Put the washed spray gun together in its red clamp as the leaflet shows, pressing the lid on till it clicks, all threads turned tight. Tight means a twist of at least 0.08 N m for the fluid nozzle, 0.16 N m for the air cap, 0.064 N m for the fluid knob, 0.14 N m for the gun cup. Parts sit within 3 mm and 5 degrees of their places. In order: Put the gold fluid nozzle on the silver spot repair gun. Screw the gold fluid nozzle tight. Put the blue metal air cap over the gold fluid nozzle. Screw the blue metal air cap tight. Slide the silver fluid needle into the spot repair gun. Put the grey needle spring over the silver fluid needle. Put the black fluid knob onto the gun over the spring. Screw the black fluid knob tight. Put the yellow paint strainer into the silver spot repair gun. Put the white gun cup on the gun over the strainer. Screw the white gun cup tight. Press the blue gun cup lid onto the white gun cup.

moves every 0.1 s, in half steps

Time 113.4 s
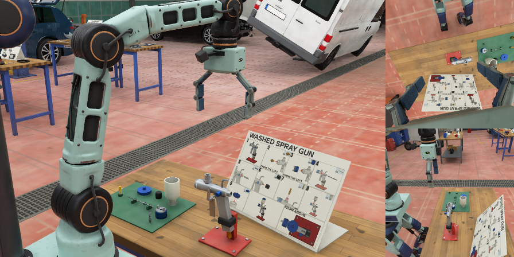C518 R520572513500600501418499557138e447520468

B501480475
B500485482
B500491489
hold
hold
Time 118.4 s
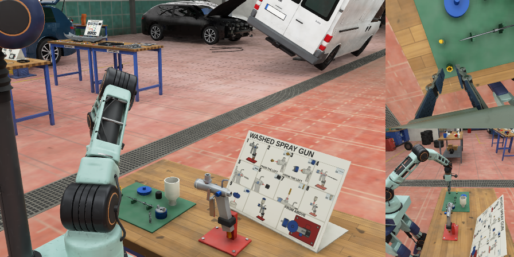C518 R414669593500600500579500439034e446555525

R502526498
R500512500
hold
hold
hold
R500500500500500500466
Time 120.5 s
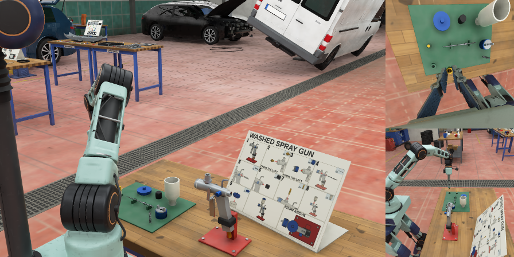C518 R426649587521596483585473455016e443552523

R579476458459486456500
R581478457457486456500
R581478457456486457500
R581478457456488457500
R578476456454488457500
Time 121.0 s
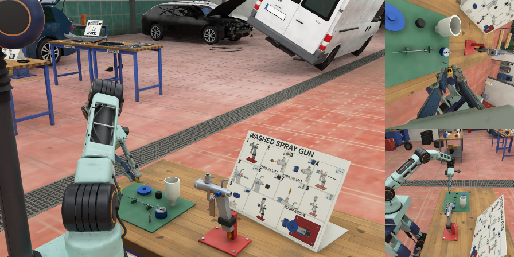C518 R447643576558568455570430484016e436563531

R580474456452490459500
R579476460452490459500e467542518
R579476460452492459500e454538512
R575474459455494463500e455532510
R575478459460496468500e469528509
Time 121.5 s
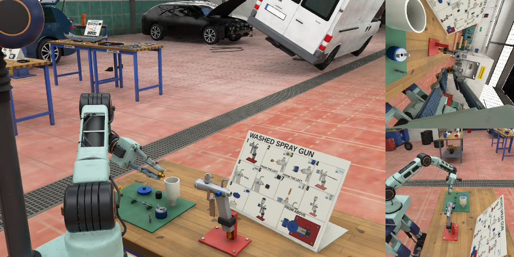C518 R468636565577521440542412523016e427573535

R577484458465496473500e480520504
R574492457473498479500e495510503
R569500458483498487500e508498500
R560506464
R543508474
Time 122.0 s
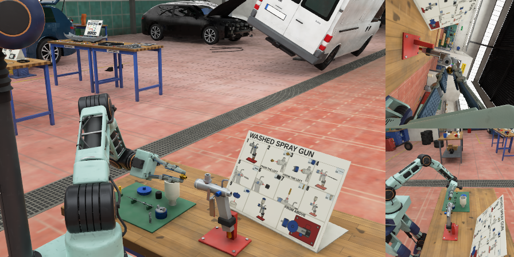C518 R486636554580500439530413539016e427575535

R527504484
R514504491
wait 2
R500500500
hold
R506502499
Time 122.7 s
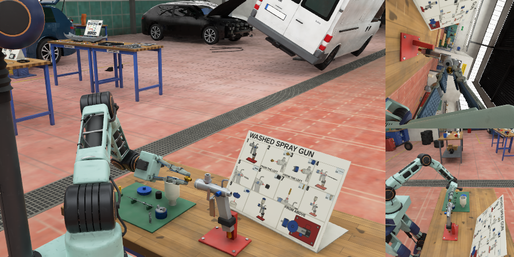C518 R489636553580501439530413538016e429573535

R514508497
R519510494
R519508492
R513506495
hold
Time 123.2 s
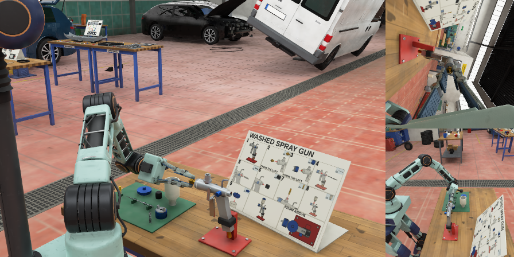C518 R493638551580501439530413538016e431574535

R502500500
hold
hold
hold
R500500498
R503500497
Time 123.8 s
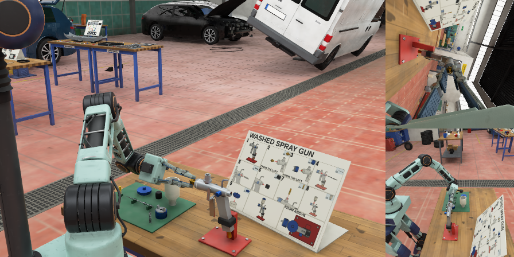C518 R493638551580501439530413538016e431573535

R505500495
R507500494
R507500494
R507500494
R507500494
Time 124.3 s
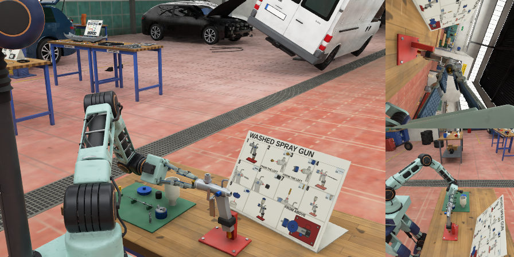C518 R495638550580501439530413538016e431573535

R500500500
hold
hold
hold
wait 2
R500500500535500472500
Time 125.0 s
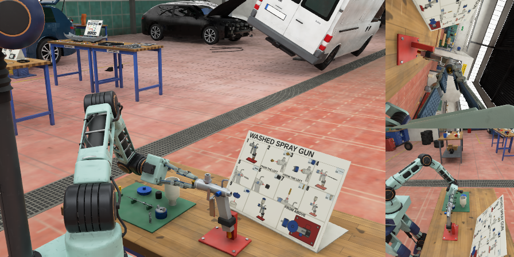C518 R495638550579501439528411536016e432573535

R500500500570500446500
R500498500584500434500
R500498500586500434500
R500498500584500434500
R500498500584498434500e463512498
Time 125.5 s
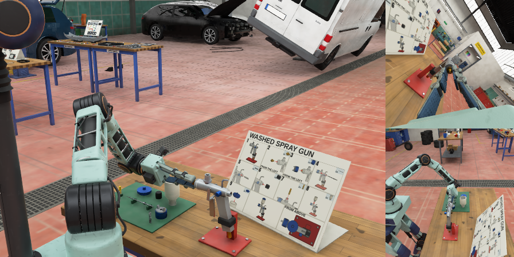C518 R495639550579501439470413460016e424575535

R500498500586498434500
R500496500586498434500
R500496500584500434500e458520497
R500496502586500434500
R500496500584498434500
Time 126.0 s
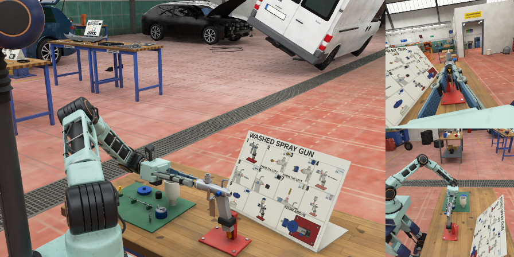C518 R495639549579502439439495421016e414579534

R500496500583498432500
R500494502585500432500
R500494502584498434500
R500494502583498432500e455536492
R500494502585498432500
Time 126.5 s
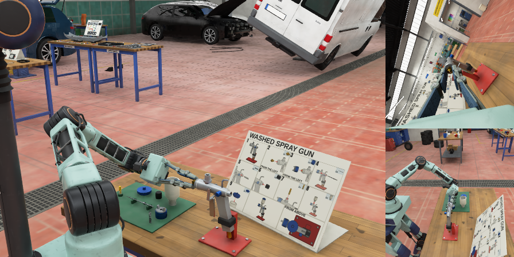C518 R495639549579501439464582455016e404586532

R498494502585498432500
R498494502583498432500
R498494502581498433500
R498494502583498432500e462552488
R498492502583498432500
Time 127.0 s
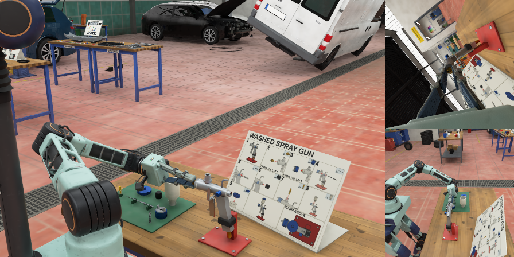C518 R496639549579501439523592532016e394597530

R498492502583498432500
R498492502583498432500
R498492502583498432500
R498492502585498432500
R498492502576498436500e485568487
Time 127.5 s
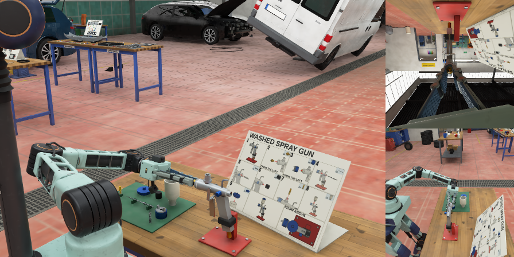C518 R496639549579502439560517578016e388611527

R498492502548498459500e487552487
R498492502515498482500e494524493
hold
hold
R498500500500500500500
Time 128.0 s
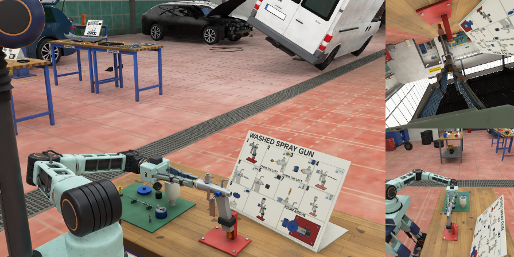C518 R496639549579502439561498579016e386617525

hold
hold
hold
R500500500500500500500
hold
hold
hold
R500500500500500500500
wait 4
R500500500500500500521
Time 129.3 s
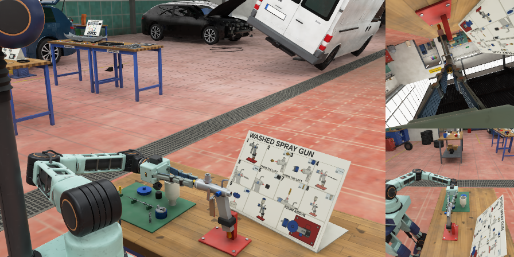C518 R496639549579502439561496579016e387617525

hold
hold
hold
hold
hold
R500498500480500511500
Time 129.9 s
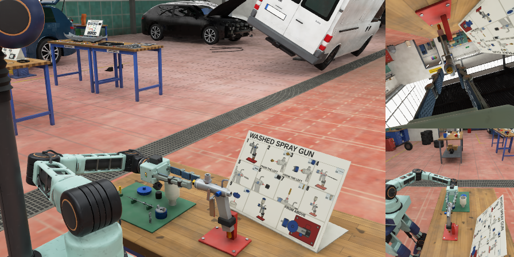C518 R496639549579502439561496579037e387617525

R498496502445500537500
R498494502422500556500
R500496502414500566500
R502500500414502566500
R502500500414502564500
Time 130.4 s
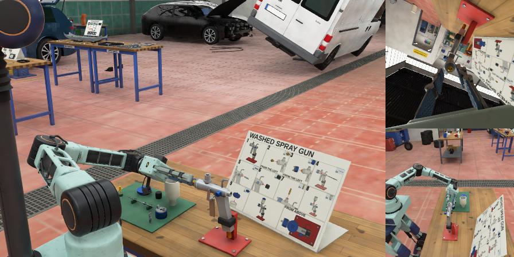C518 R495638549579500439542571556037e390604528

R500500500416502564500
R500500500416502566500e529452510
R500502500414502566500
R500502498416502564500
R500500500416500564500
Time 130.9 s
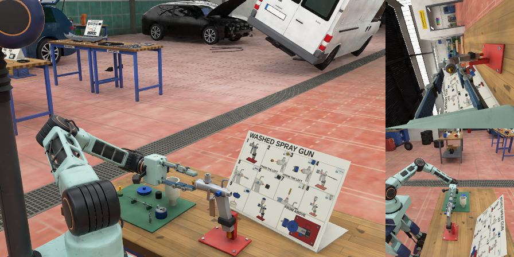C518 R495638550579500439486597482037e399591531

R502500500416500564500
R502502500416502564500
R502502500414502564500e539472508
R500500500414502566500
R500500498414502564500
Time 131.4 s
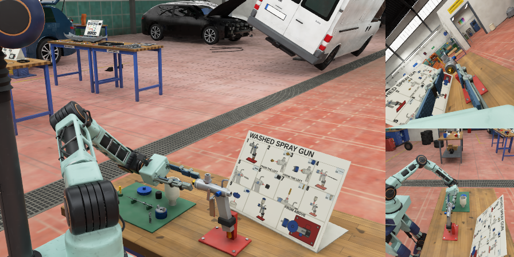C518 R495638550579500439443532425037e409581533

R500500500416502564500
R500502498416502564500e536482504
R500500498416502564500
R502502500414500566500
R502500500416500566500
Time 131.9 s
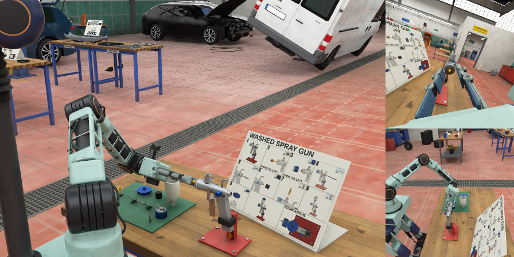C518 R495638550579500439453437438037e420576534

R500500498416502564500e530492504
R500500500414502564500
R500502500416500564500
R502502500414500566500
R500500498414502566500
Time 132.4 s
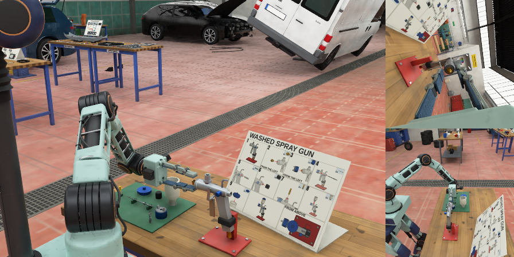C518 R495638549580500439507401509037e429573535

R500500500432502552500
R500500500465500526500
R500500500
hold
R500500500500500500463
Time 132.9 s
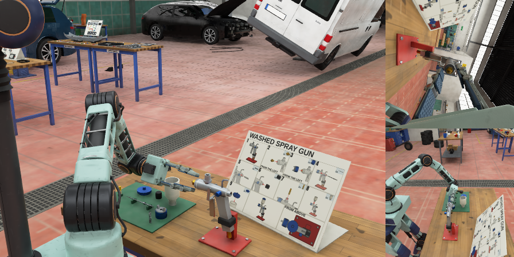C518 R495638549579500439529413539037e432573535

R500500500
hold
hold
hold
hold
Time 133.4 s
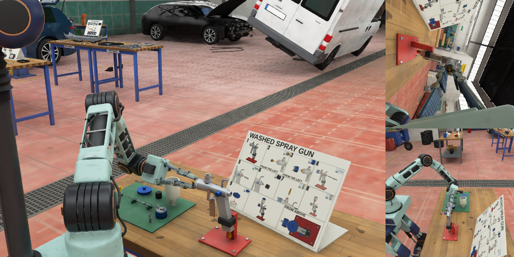C518 R495638549579500439530413539016e432573535

R500500500518500488500
R500500500551500462500
R500500500575500442500
R500498500582500437500e463508498
R500498502584500434500
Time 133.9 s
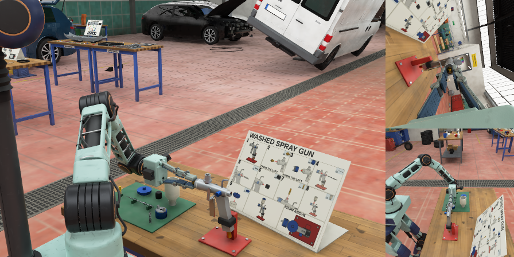C518 R495638549579500439494400492016e427574535

R500498502586498434500
R500498502586498434500
R500498502584498434500
R500496502586498434500
R500496502584498434500e458516495
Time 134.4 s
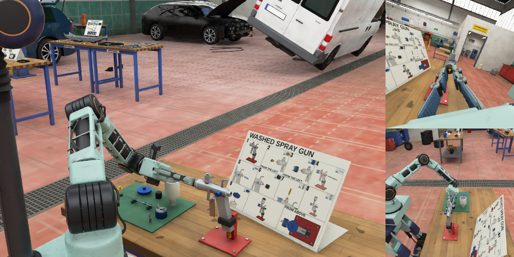C518 R495639549579501439446455429016e418576534

R500496502586500434500
R500496502585500432500
R500496502585498432500
R500494502583498432500e456530494
R500494502583498432500
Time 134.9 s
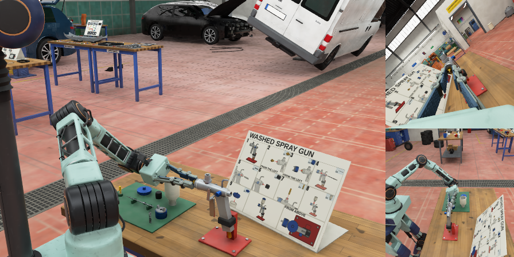C518 R496639549579502439447551432016e407582533

R500494502585498432500
R500494502583498432500
R500494502583498432500e459542491
R500494502585498432500
R500494502585498432500
